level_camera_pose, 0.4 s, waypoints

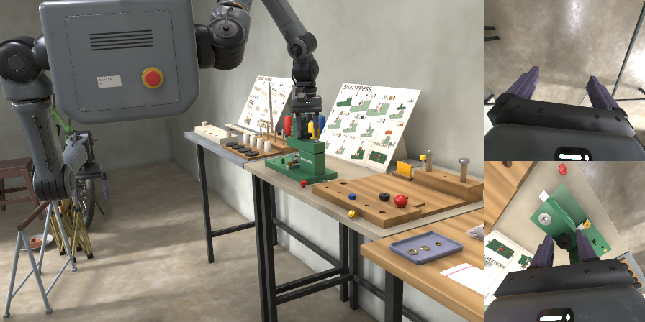R 197 316 1450, 0 100 0, -99 0 13, 44. L -583 508 1514, 0 100 0, -98 0 -19, 94. Base. Camera 1268, -2 26 96, 100 7 0
R549579613500600500401500513044 L354627628500600500402500481094 B500500500

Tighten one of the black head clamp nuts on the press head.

R549575612500600499415500447044
